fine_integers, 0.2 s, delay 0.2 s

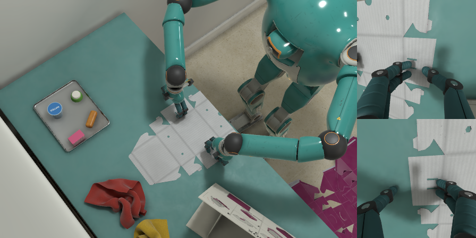R 553 -125 19, 0 -2 -100, 0 100 -2, 80, tips 0 -49 146, 12 48 147, -12 48 146. L 553 129 26, 0 -28 -96, 0 96 -28, 20, tips 0 20 146, 12 -18 146, -12 -18 146. Base. Camera 1073 480 1624, -28 -31 -91, -79 61 4
55317,-12502,1932,51,31378,-276,7981,0,-4880,14591,1151,4823,14657,-1151,4799,14645,55260,12908,2551,67,31066,-4382,2027,0,1965,14562,1152,-1772,14649,-1152,-1772,14649,0,0,0

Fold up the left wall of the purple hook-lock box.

55228,-12430,1682,48,31428,-957,7915,0,-4863,14591,1151,4812,14660,-1151,4746,14647,55264,12907,2021,66,31068,-4382,2061,0,1969,14556,1152,-1838,14613,-1151,-1838,14613,8,1,0
